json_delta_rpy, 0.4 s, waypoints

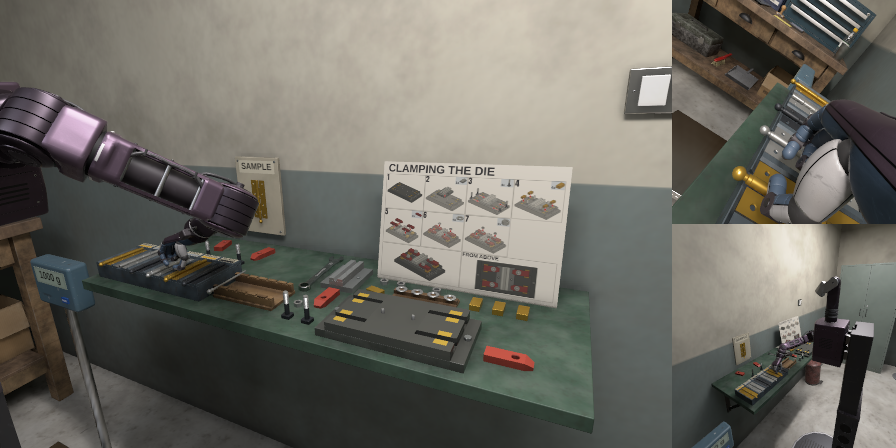R 398 -26 63, -17 22 -96, 9 97 21, 8, tips 14 24 91, 15 54 92, 5 36 62, -8 34 55, -18 32 49. Base. Camera -344 -832 469, 87 40 -29, 40 -92 -5

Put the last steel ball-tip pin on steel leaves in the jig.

{"arm": {"position": {"x": 28.0, "y": -136.1, "z": -0.7}, "rotation": {"roll": 12.6, "pitch": -1.2, "yaw": -0.2}, "thumb": {"thumb_x": 0.1, "thumb_y": 0.1, "thumb_z": 0.0}, "index": {"index_x": 0.1, "index_y": 0.0, "index_z": -0.2}, "middle": {"middle_x": 0.0, "middle_y": 0.0, "middle_z": 0.1}, "ring": {"ring_x": -0.1, "ring_y": -0.1, "ring_z": -0.5}, "little": {"little_x": 0.2, "little_y": -0.1, "little_z": -0.8}}, "base": {"forward": 0.0, "left": -0.2, "turn_left": 0.0}}
